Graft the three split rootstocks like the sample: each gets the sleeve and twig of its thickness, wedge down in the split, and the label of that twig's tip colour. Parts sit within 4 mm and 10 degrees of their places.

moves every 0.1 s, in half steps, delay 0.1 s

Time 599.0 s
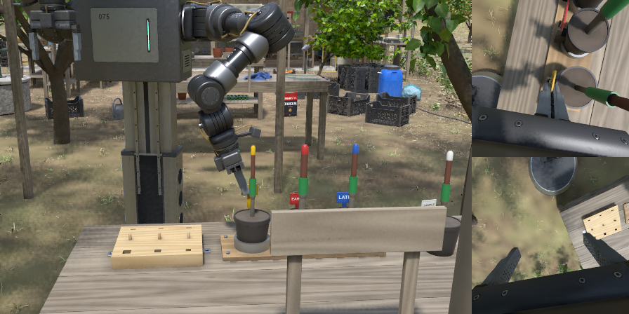C515 R378531611500600500599500486110e327432638 L509617575537593502506500400002e523509587

L500512500
L500512500
L500512500
L500512500
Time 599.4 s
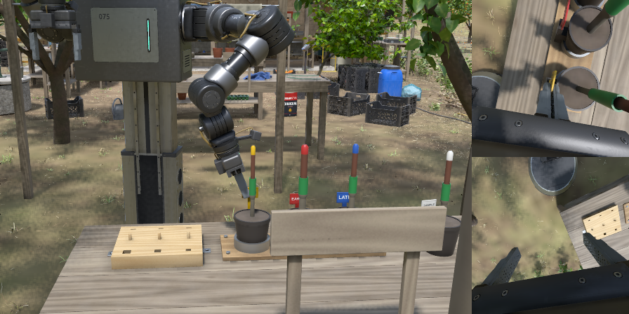C515 R378531611500600500599500486110e327432638 L509619575537593503506500400002e523511587

L498512501
L498512501
L500512500
L500512500
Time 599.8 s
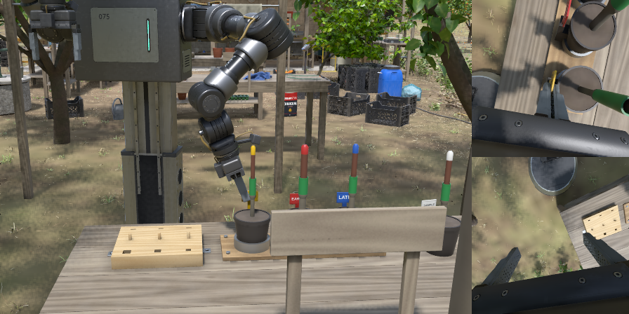C515 R378531611500600500599500486110e327432638 L509622575537593503506500400002e522513587

L500512500
L500512500
L500508500
hold
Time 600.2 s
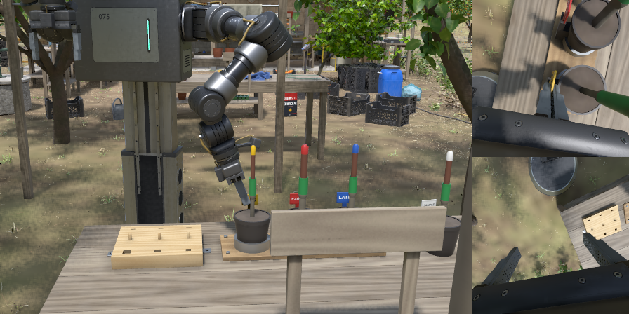C515 R378531611500600500599500486110e327432638 L509624575537593503506500400002e522515586

hold
L500504500500500500527
hold
hold
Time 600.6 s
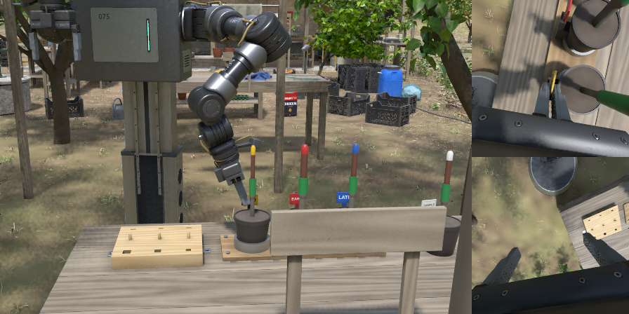C515 R378531611500600500599500486110e327432638 L509624575538593503506500400020e521515586

L500498500
hold
hold
hold
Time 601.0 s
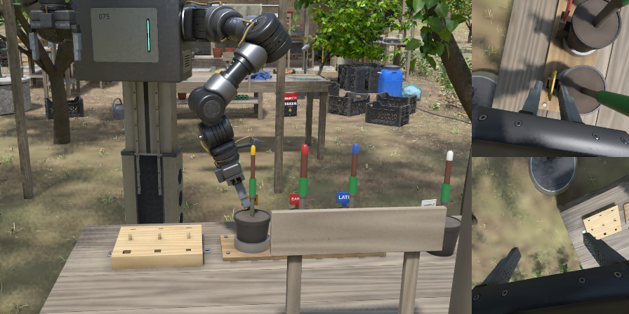C515 R378531611500600500599500486110e327432638 L509624575538593502506500400029e521515586

hold
hold
L492478506
L479452512
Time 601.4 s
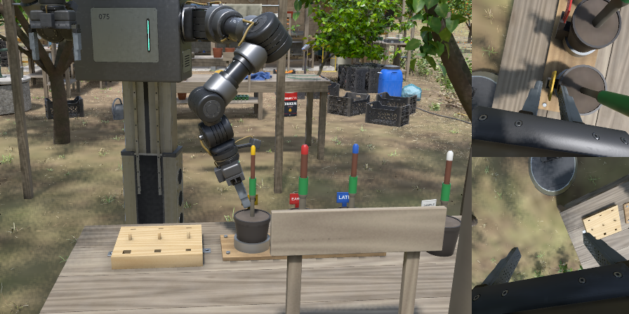C515 R378531611500600500599500486110e327432638 L509623575538593503506500400029e522514586

L463426520
L454412529
L446406537e469424487
L445410540e457416486
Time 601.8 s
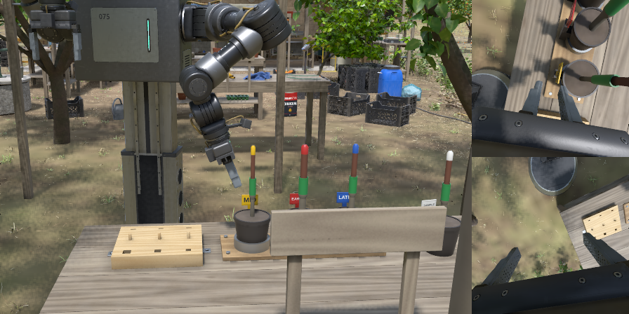C515 R378531611500600500599500486110e327432638 L500606580537593502506500400029e519503585

L454424536e459420489
L471444529e463434496
L485466517e477454499
L496488508e490480500
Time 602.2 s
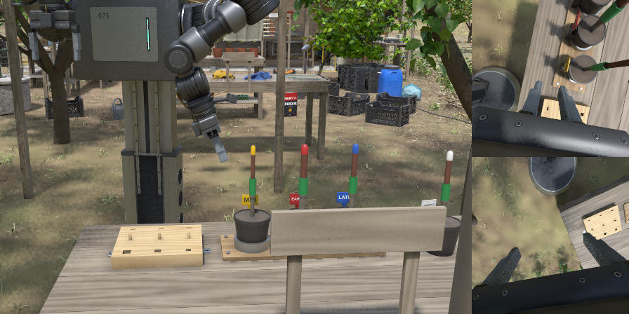C515 R378532611500600500599500486110e327432638 L493594586538593502506499400029e512490584

hold
hold
hold
hold
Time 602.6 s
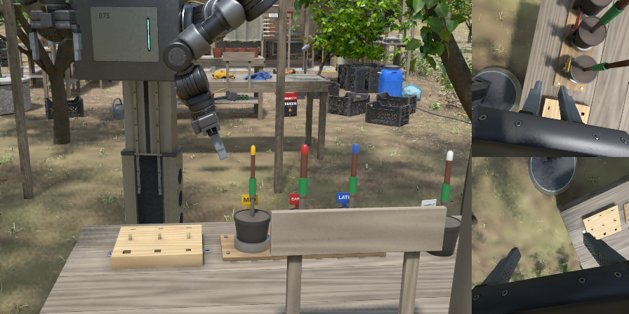C515 R378531611500600500599500486110e327432638 L494594586538593502506500400029e512489584

hold
hold
hold
hold
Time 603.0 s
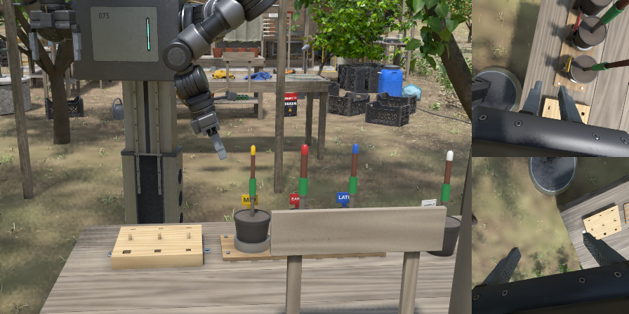C515 R378531611500600500599500486110e327432638 L493594586538593502506500400029e512489584

hold
hold
hold
hold
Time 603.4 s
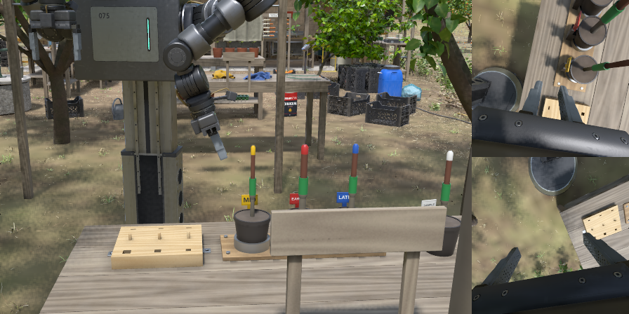C515 R378531611500600500599500486110e327432638 L493594586538593502506500400029e512489584

hold
hold
hold
hold
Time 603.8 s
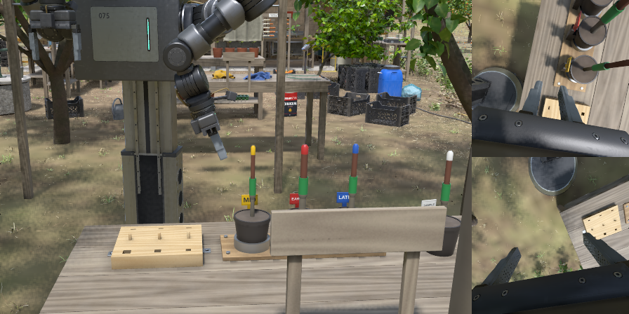C515 R378531611500600500599500486110e327432638 L493594586538593502506500400029e512489584

done
